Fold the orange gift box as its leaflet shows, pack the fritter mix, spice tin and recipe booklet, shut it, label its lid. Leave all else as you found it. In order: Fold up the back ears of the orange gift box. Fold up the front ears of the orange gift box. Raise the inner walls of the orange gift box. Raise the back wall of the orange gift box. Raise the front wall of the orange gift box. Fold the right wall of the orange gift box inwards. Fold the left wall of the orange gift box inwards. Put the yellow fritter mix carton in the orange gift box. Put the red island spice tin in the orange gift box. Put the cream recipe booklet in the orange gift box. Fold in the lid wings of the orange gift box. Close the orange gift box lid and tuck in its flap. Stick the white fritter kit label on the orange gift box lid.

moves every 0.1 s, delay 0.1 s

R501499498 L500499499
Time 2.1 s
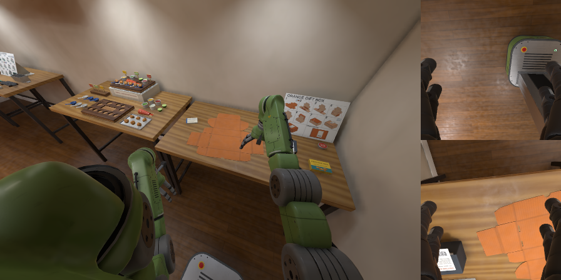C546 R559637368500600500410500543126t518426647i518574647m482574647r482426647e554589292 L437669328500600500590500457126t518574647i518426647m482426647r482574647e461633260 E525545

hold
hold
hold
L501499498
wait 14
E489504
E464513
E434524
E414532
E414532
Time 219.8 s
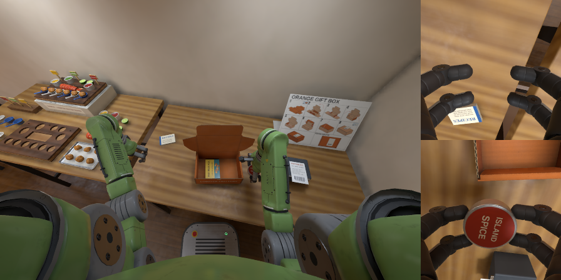C555 R552660316500600500500500600045t518469632i518529630m482527630r482472630e550622243 L408659333506600500400506500040t518528630i518473630m482472631r482528631e439615266 E500554

hold
hold
R481500499e500499500
R461500501e500498504
R456500509e498497513
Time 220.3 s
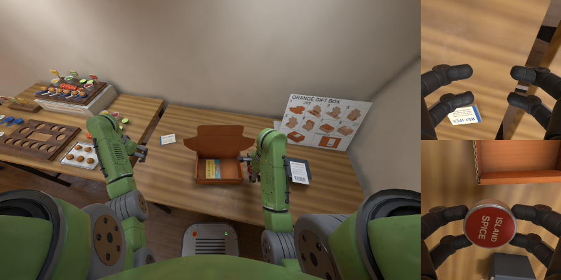C555 R546660316500600500500500600045t518469632i518529630m482527630r482472630e549622243 L408659333505600500400505500040t518528630i518473630m482472631r482528631e438615266 E500554

R460500519e495498525
R465500528e492498534
R471499532e490494535 Le500501500
R483498522e493495524
R495498508e498499509
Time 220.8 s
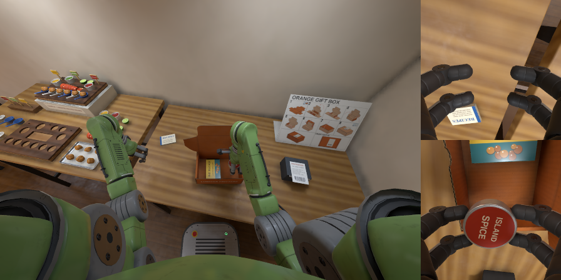C555 R527661328501600500500500600045t518469632i518529630m482527630r482472630e546620258 L408660333506600500400506500040t518528630i518473630m482472631r482528631e439616266 E500554

hold
hold
hold
hold
R501500501
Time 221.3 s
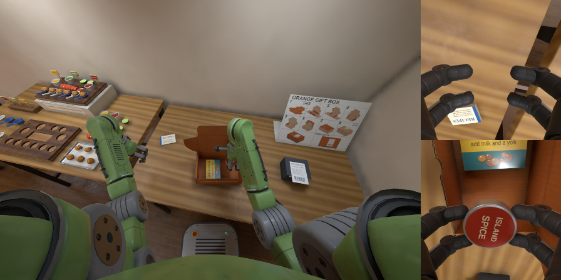C555 R527660329500600500500500600045t518469632i518529630m482527630r482472630e546620258 L408659333506600500400506500040t518528630i518473630m482472631r482528631e439616267 E500554

hold
hold
hold
hold
L500498499
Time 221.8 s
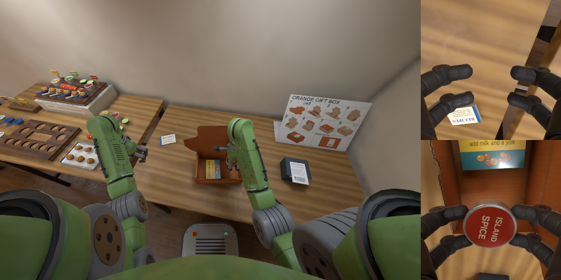C555 R527661330500600500500500600045t518469632i518529630m482527630r482472630e546620258 L408660333506600500400506500040t518528630i518473630m482472631r482528631e439616266 E500554

Re499501502 Le499502502
Re499502503 Le499504502
Re499502502 L501500499e499503501
Le500502501
hold
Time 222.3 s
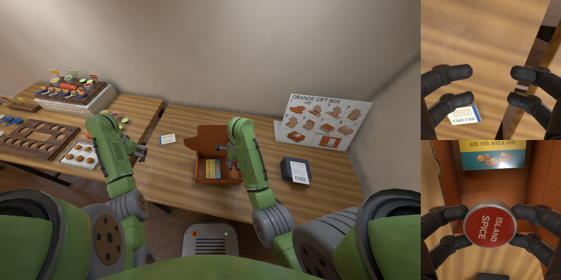C555 R527659330500600500500500600045t518469632i518529630m482527630r482472630e546620258 L408658333506600500400506500040t518528630i518473630m482472631r482528631e439616266 E500554

hold
hold
hold
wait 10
R500515501
R499531503
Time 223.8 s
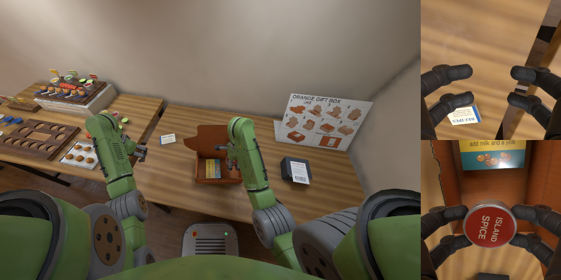C555 R527660330500600500500500600045t518469632i518529630m482527630r482472630e546622258 L408658333506600500400506500040t518528630i518473630m482472631r482528631e439616267 E500554

R499536503
R500535501
R501534499
R501533498
R500529498
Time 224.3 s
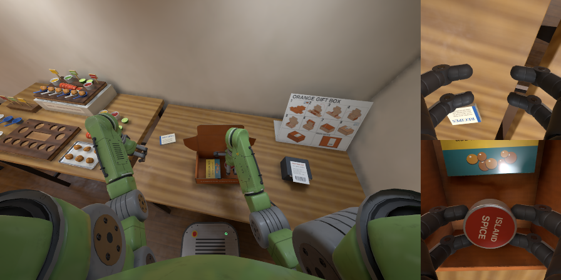C555 R527679331500600500500500600045t518469632i518529630m482527630r482472630e546632257 L408658333506600500400506500040t518528630i518473630m482472631r482528631e439616266 E500554

R500524499
R500517499
R501511499
R501505499t500504499i500491497
hold
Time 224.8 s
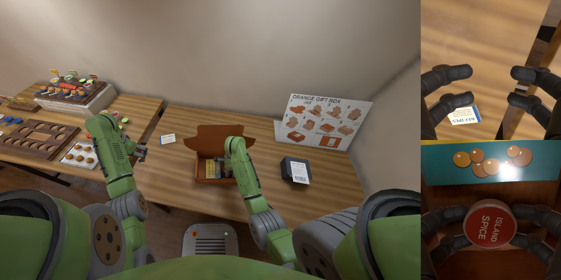C555 R527690331500600500500500600045t518469632i518529630m482527630r482472630e546635256 L408658333506600500400506500040t518528630i518473630m482472631r482528631e439616266 E500554

hold
hold
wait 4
Rt500502500i500495499m500497500r500504499 L501499508500492500500t500505502i500494503m500494502r500506502
R501499498t500499500i500499500m500499500r500501500 L502500518500485500500t500508507i500488510m500488510r500511510
R501498499i500501500m500501500r500499500 L502501522499482501500t500514515i500484515m500484515r500515515
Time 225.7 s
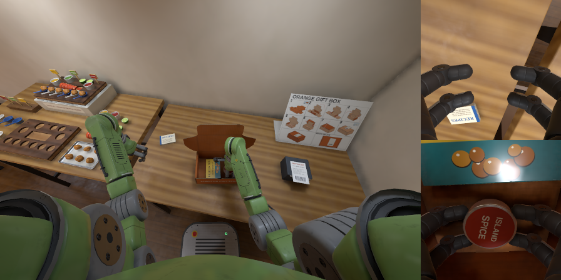C555 R527689331500600500500500600045t518468633i518530630m482527630r482471630e546635256 L408658335506600500400506492045t518531632i518470632m482469632r482531632e438617270 E500554

R500496500t500498503i500501500m500502500r500499500 L502501522499481501500t500516513i500488511m500488511r500512511
R500492499i500502501m500502500r500498500 L502500522500481501500i500490506m500490506r500510506
R500488498t500498505i500503503m500503500r500498501 L502500521501482500500
R501479499t500493509i500509512m500511511r500490512 L503500520501482500500
R501469499t500489511i500513515m500516516r500486516 L505500520500482501500t500501500
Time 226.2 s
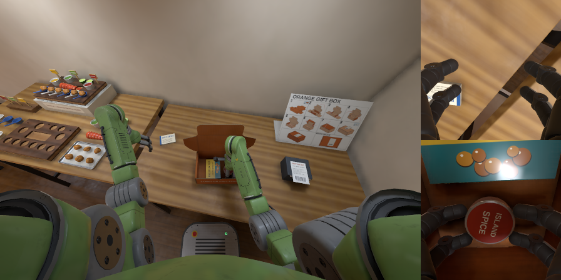C555 R527684330500600500500500600056t518464639i518535635m482533633r482466634e546633256 L409659349505600501410505456081t518548646i518451646m482451646r482549646e435618280 E500554

R501462498t500486507i500510510m500513512r500488511 L507501519500482501500
R501460496499499500500t500492503i500509505m500510506r500491505 L509502518500482501500
R503461495499497500500t500496501r500495502 L512503517500482501500
R506464494500495500500t500500499 L514503516500482500500
R513475494500490500500t500499499 L515503515500482500500
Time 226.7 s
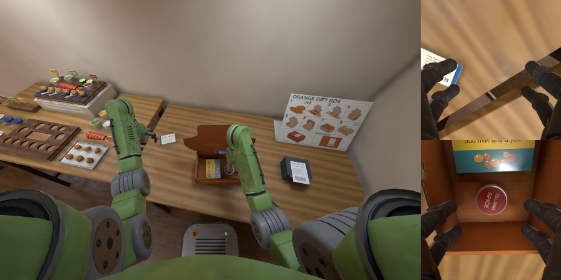C555 R528663329500600501496499600082t518451647i518549646m482549646r482451647e546624257 L414661359503600501430503428082t518549647i518451646m482451646r482549646e436619288 E500554

R519487495500485500500e504484494 L515503516500482501500
R523493496500483500500e505487493 L515503516500482501500
R524495496500482500500e504490494 L515503516501481501500
R524496496500481500500e504492495 L514504516501481500500
R523495496500481500500 L515503516500482500500
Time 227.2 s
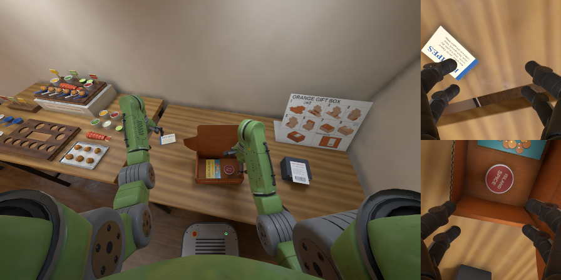C555 R538659327499600501469499595083t518451646i518550646m482550647r482450647e548618253 L421663367502600501456502410082t518549647i518451646m482451646r482549646e438620295 E500554

R523495497500482500500 L514503516500482500500
R523495497501482501500 L514504516500482501500
R522496497501481501500 L514504516500482501500
R521497499500481500500 L515503516500482500500
R520499501500482499500 L515503515500481500500
